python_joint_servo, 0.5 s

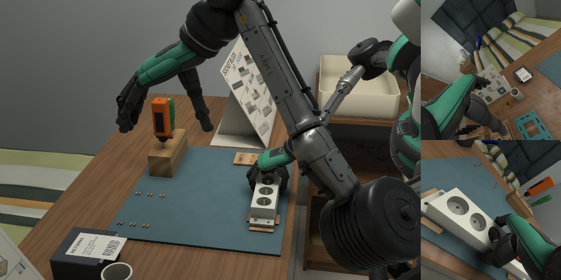R joints 58 69 -90 132 14 -71 78, 391 -218 29, 5 -16 -99, 100 0 5, 54, tips 15 12 124, 24 81 125, 7 81 125, -10 43 56, -22 41 51. L joints 93 57 -43 98 72 -105 31, 496 299 462, 1 -1 -100, -100 0 -1, 96, tips 15 12 123, 21 -106 124, 4 -106 125, -13 -107 122, -28 -104 102. Torso joints 299. Base. Camera 286 948 775, 20 -87 -45, -98 -20 -3
right.servo_j([1.007, 1.201, -1.575, 2.307, 0.238, -1.242, 1.369])
right.gripper.move(0.054)
right.move_thumb(0.015, 0.012, 0.124)
right.move_index(0.024, 0.081, 0.125)
right.move_middle(0.007, 0.081, 0.125)
right.move_ring(-0.010, 0.043, 0.056)
right.move_little(-0.022, 0.041, 0.051)
left.servo_j([1.629, 0.987, -0.757, 1.712, 1.252, -1.837, 0.541])
left.gripper.move(0.096)
left.move_thumb(0.015, 0.012, 0.123)
left.move_index(0.021, -0.106, 0.124)
left.move_middle(0.004, -0.106, 0.125)
left.move_ring(-0.013, -0.107, 0.122)
left.move_little(-0.028, -0.104, 0.102)
torso.move(0.299)
base.move(0.000, 0.000, 0.000)

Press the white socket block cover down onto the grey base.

right.servo_j([0.999, 1.196, -1.578, 2.295, 0.228, -1.233, 1.374])
right.gripper.move(0.039)
right.move_thumb(0.016, 0.038, 0.119)
right.move_index(0.023, 0.067, 0.123)
right.move_middle(0.006, 0.068, 0.122)
right.move_ring(-0.010, 0.043, 0.055)
right.move_little(-0.021, 0.041, 0.051)
left.servo_j([1.629, 0.985, -0.758, 1.710, 1.250, -1.837, 0.540])
